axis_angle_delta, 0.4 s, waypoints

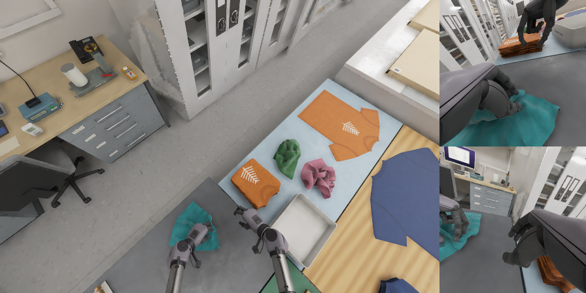R 240 -100 887, 7 43 -90, 90 36 24, 36, tips 15 22 125, 23 72 125, 5 72 126, -11 40 66, -27 37 59. L 177 54 827, -2 -37 -93, -90 41 -14, 19, tips 15 -29 124, 22 -61 127, 5 -64 125, -11 -41 63, -27 -38 56. Base. Camera 220 -2 1819, 41 -1 -91, -3 -100 0

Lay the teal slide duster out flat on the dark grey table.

right position: 0.0 0.0 0.0; thumb: 0.0 0.0 0.0; index: 0.0 0.0 0.0; middle: 0.0 0.0 0.0; ring: 0.0 0.0 0.0; little: 0.0 0.0 0.0
left gripper: 3.5; thumb: 0.0 0.7 0.0; index: 0.1 -1.0 -0.1; middle: 0.0 -0.8 0.0; ring: 0.0 0.0 0.3; little: 0.0 0.1 0.2
base: 0.0 0.0 0.0
